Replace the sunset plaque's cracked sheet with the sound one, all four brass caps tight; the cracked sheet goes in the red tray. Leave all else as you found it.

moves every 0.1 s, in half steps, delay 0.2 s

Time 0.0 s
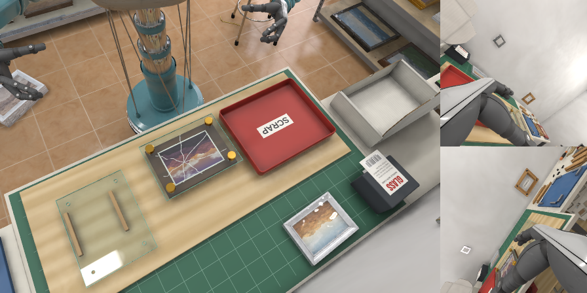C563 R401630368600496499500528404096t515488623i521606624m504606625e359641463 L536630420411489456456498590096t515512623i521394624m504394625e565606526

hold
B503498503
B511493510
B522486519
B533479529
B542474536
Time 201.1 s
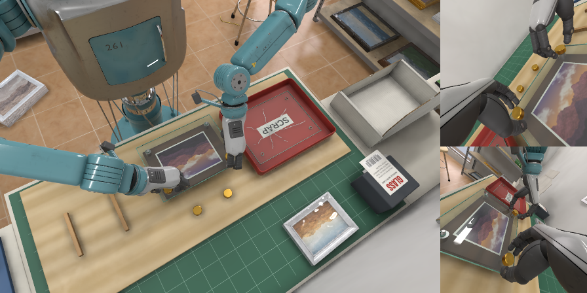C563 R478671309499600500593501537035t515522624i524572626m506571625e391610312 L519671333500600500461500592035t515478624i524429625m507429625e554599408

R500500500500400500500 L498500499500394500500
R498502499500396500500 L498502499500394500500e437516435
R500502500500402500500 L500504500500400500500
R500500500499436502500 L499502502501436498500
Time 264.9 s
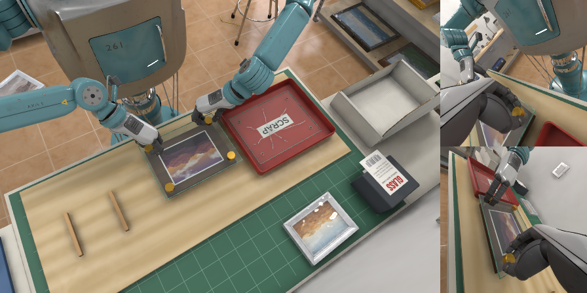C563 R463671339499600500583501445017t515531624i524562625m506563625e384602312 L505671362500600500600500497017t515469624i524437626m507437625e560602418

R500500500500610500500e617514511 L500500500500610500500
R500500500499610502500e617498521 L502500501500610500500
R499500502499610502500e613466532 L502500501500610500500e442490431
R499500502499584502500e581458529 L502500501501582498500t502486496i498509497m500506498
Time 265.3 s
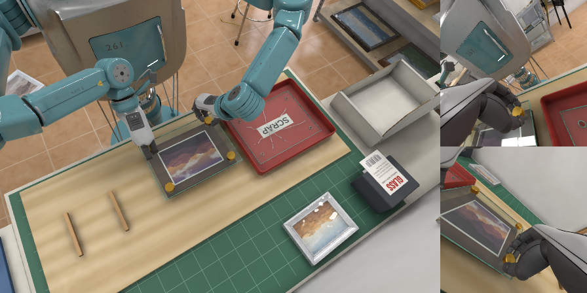C563 R463671339501600501521500402017t515531624i524562625m506563625e406605315 L505671362499600500568500427017t515469624i524438626m507437625e550604401

R499498502499542502500 L502498501499540497500t502488497i498508497m500505498
hold
Rt503511497i499494498m500496498 Lt502488497
Rm500496499 Lt502486496
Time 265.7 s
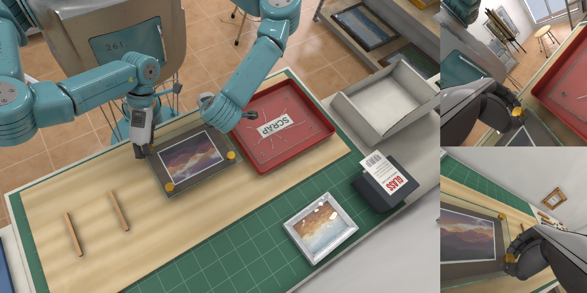C563 R463671339501600500483500401017t515531624i524562625m506563625e417600318 L505671362500600500536500407017t515470624i523438626m507437626e544603395

Lt502484495i499509497m499506497
R500500500t502510497m500496499
R498500499500498500500t501505499i499497499m500498499 L500500500500498500500t501492498i499505499m500503499
R498500499500496500500t499500500i500501500m500500499 L500498500500496500500t500501500i499500500m501500500
R498500499500478500500t500499500m500501500 L500498500500478500500i500499500m501499500
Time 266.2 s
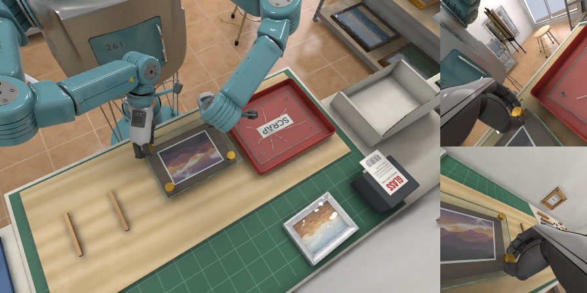C563 R463671339500600500484500401018t516530624i524563625m506563625e417600318 L505671362500600500537500407017t514469624i524438626m506437625e544602395

R498500499500454500500t500499500i500502500m500502500 L500498500500454500500t500502500i500498500m500498500e524498525
R498498499500428500500t500498500i500502500m500503500e448472485 L500500500500426500500t500502500i500498500m500498500
R498498499500408500500t500497500i500503500m500504500 L499500502500406500500t501503500i500497500m500497500
R498498499500396500500t499494500i500506500m500505500e405468484 L499500502499396502500t501506500i500492499m500493500e555494574
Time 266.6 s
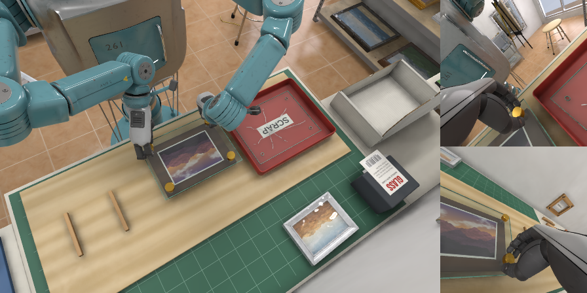C563 R463671339500600500507500400022t516528624i524565625m506565625e411597317 L505671362501600500557500418022t514472624i524435626m507435626e548602400

R500498500500394500500m500504500 L500498500499392502500i500494500m500495500
R500498500500396500500e398476496 L500498500500392500500i500496500e545482581
R500500500500398500500t500499500 L499500502500394500500
R501500498502404501500e427482505 L499500502499400502500e524466566
